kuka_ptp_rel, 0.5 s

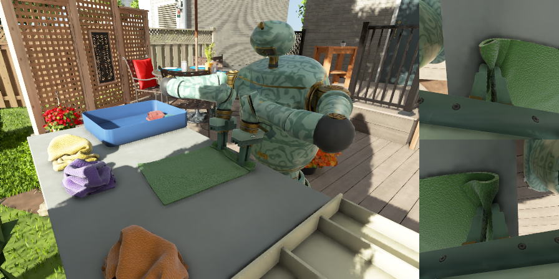R joints 108 25 -90 137 -132 105 167, 371 -50 818, 11 10 -99, -99 -4 -12, 11. L joints 107 33 -90 136 118 -110 45, 393 92 818, 10 -3 -99, 99 -7 11, 9. Torso joints 152. Base. Camera 975 620 1232, -58 -72 -39, -78 62 1

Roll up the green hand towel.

R: PTP_REL {A1 -1.82, A2 3.49, A3 6.71, A4 -12.89, A5 18.51, A6 -0.04, A7 -16.81}
R: GRIP(6.5)
L: PTP_REL {A1 2.37, A2 -0.61, A3 2.24, A4 -15.18, A5 19.81, A6 -1.36, A7 -13.90}
L: GRIP(4.6)
